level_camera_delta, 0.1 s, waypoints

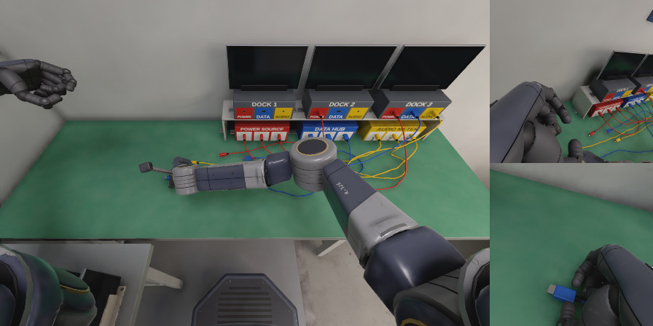R -254 605 371, -47 88 -1, -1 1 100, 11, tips 18 28 106, 17 65 108, 6 44 74, -10 40 66, -21 39 60. L -382 268 373, 82 56 -16, -19 -1 -98, 12, tips 18 -28 107, 17 -66 108, 6 -43 74, -10 -40 66, -21 -39 59. Base. Head 0 54. Camera 1407, 0 81 59, 100 0 0

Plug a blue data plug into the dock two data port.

R498506501500500500501t500500500i500500500m500500500l499500498 L500500500500500501501t500500501i500500500m500500500r500500500l500500499 B500500501 E499499
